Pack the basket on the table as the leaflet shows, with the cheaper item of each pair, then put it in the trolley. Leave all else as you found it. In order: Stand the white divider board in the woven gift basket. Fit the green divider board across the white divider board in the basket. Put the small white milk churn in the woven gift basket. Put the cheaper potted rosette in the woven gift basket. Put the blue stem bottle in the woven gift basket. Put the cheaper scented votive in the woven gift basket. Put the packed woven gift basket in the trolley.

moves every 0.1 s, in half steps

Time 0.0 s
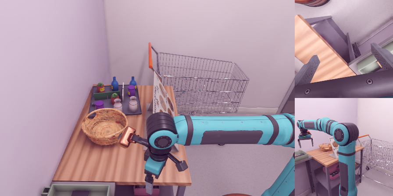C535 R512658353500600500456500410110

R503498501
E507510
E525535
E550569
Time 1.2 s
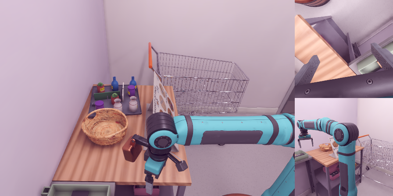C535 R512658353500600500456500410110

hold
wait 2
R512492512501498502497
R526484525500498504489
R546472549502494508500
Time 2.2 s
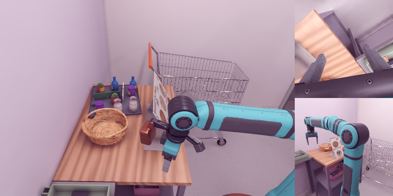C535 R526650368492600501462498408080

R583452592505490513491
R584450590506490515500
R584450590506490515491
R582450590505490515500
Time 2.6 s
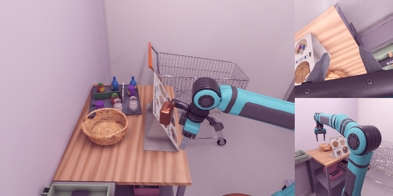C535 R541642384483598503468497405062

R582450589506490513491
R582450590506490513500
R582450588506490513490
R580452588506490513500
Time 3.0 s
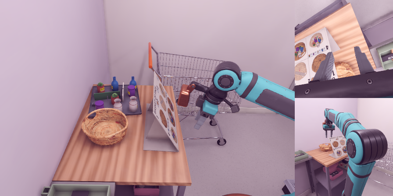C535 R555633400474596504475497403043

R577454583505490513492
R575456581505490511500
R573456578505492511497
R561462567504494509500
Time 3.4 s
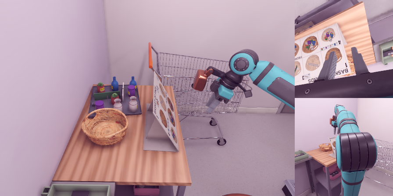C535 R569625415466594505481498402032

R546472550503494507500
R525484528503496504500
R512492512
hold
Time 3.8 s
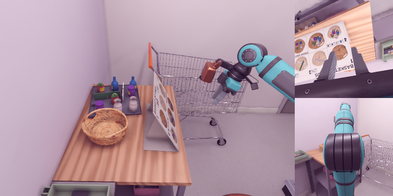C535 R575622422462592505484499401032

hold
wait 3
R504496499
hold
hold
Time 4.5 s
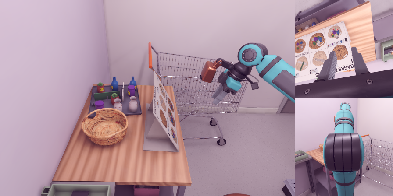C535 R575621422463593505484499401032

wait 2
B501498500
B505493500
B509487500
B513481500
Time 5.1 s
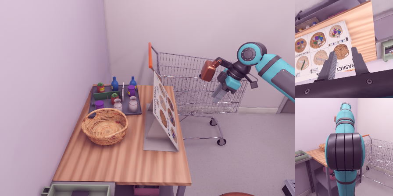C535 R574621425462593506484499401032

B517475500
B521469500
B524464500
B527459500
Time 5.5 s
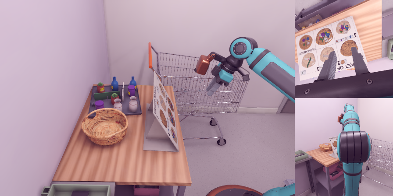C535 R573621437463593505484499401032

B530455500
B532451500
B535448500
B537444500
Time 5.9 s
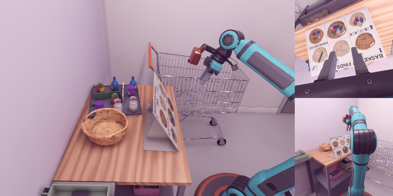C535 R569621464463593505484499401032

B539442501
B540440501
B541439500
B541438500
